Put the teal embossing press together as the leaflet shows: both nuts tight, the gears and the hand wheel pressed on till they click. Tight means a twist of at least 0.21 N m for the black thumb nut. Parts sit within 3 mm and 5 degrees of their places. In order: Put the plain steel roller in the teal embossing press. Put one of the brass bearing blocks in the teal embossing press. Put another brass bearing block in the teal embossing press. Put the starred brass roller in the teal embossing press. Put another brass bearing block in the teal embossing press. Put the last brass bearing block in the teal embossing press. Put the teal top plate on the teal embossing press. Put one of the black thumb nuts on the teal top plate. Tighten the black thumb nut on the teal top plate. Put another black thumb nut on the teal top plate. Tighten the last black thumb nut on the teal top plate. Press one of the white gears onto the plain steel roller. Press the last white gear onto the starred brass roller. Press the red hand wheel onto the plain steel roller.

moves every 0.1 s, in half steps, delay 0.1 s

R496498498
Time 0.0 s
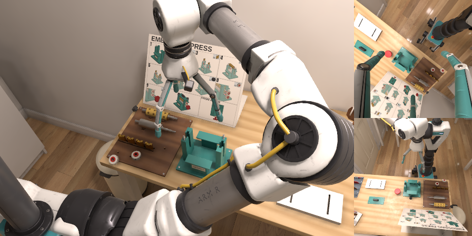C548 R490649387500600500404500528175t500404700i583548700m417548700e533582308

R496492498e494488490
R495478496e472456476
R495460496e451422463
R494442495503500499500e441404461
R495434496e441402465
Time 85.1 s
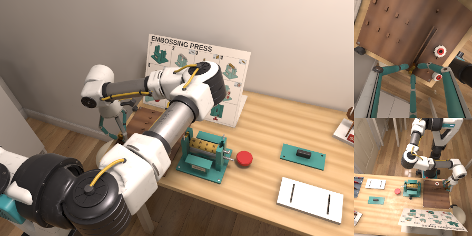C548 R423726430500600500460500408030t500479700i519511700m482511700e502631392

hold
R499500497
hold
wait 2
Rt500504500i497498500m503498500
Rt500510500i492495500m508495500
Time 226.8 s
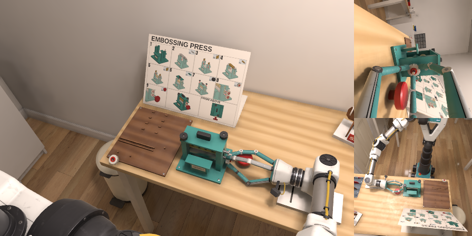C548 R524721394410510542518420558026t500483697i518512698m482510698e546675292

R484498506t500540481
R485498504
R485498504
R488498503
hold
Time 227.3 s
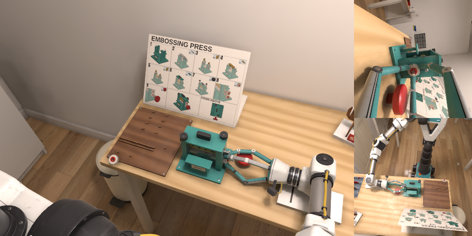C548 R522721395410510542518420558026t500483697i518512698m483510698e546676292

R490498502
hold
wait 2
R496498498
R501498498
R502498496
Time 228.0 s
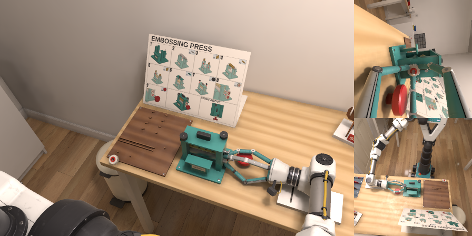C548 R522721395410509542518420558026t500483697i518512698m482510698e546676292

R504498497
hold
hold
hold
Rt500540482i447468466m553469466
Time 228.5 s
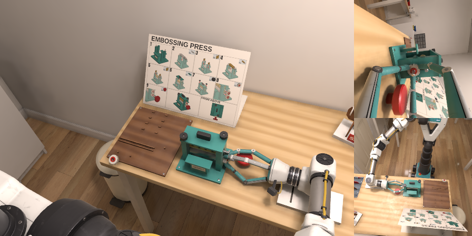C548 R522721395410509542518420558026t500482697i518512698m483510698e546676292

R498498499500500500500
hold
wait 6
Rt500529489i460476480m540477480
Rt500509497i488493496m512493496
Rt500499500i500500501m499500500
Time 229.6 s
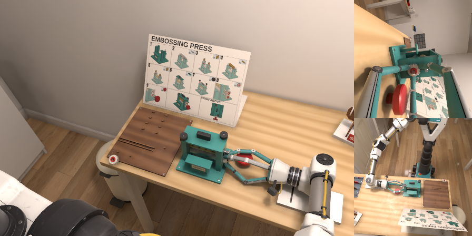C548 R522721395409509542519420558027t500482697i518512698m482511698e545676292

Rt500499500i501500500m499500500
Rt500499500i501500500m499501500
R496496500t500498500i501500500m499501500
Rt500493500i505502500m494503500
Rt500491501i507503500m494503500
Rm495502500
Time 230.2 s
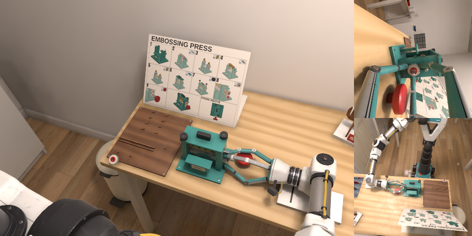C548 R522721395410509542519421558043t500473698i525515699m476514699e546676292

Rt500496502i502501501
Rt500498501m499501501
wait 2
R513498491
R533496482499500497500
R547490476498502495500
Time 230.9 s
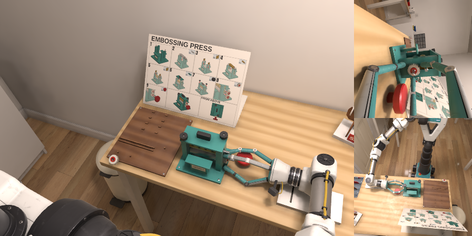C548 R525721394410509542518421558049t500469699i527516700m473516700e546676292

R550476473499504488500
R542442476498510477500
R529402481497514465500e547416405
R513366486495518455500
R497346492493518450500
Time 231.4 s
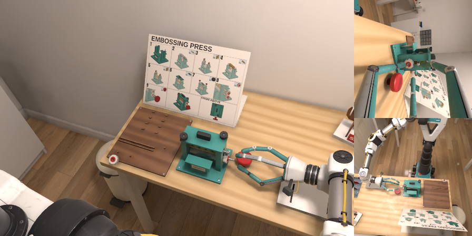C548 R534709390416527548508420559049t500469699i527516700m473516700e553662277

R478342500493518450500
R456346513493518450500
R423372528493516450500
R394402542493514450500
R370442555494512453500
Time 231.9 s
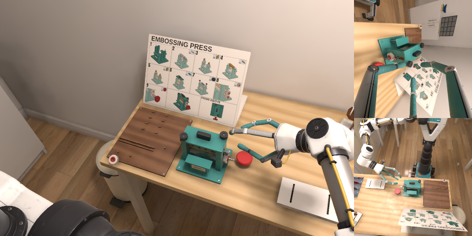C548 R525682394439559554485425565049t500469699i527516700m473516700e557642264

R355472562493512455500e509510570
R351496562494512457500
R349506557494510457500
R346512549496508458500
R345514542495508460500
